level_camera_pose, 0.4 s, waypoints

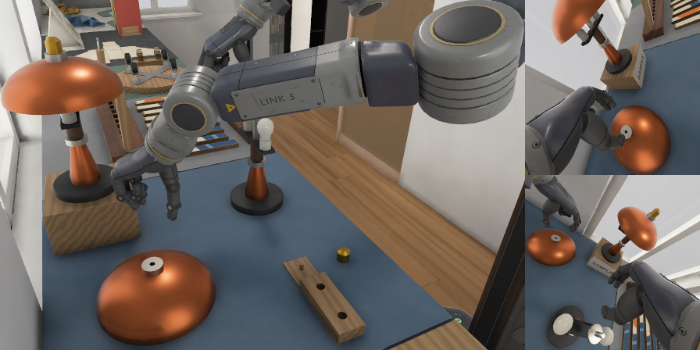R -72 278 814, 2 100 3, -97 2 -26, 44, tips 14 18 124, 24 77 125, 6 76 125, -10 40 66, -22 39 59. L -175 389 557, 0 100 1, 88 0 -48, 56, tips 14 -11 124, 23 -82 126, 7 -82 125, -10 -41 66, -21 -39 60. Base. Camera 1348, 0 51 86, 100 0 0
R482569454502600503403502474044t500500500i500500500m500500500r500500500l500500500 L456597389500600501588500452056t500500500i500500500m500500500r500500500l500500500 B500500500

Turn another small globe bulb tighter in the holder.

R488569469508599494423503436043i500499500 L454609384500600500600500495056l500500499
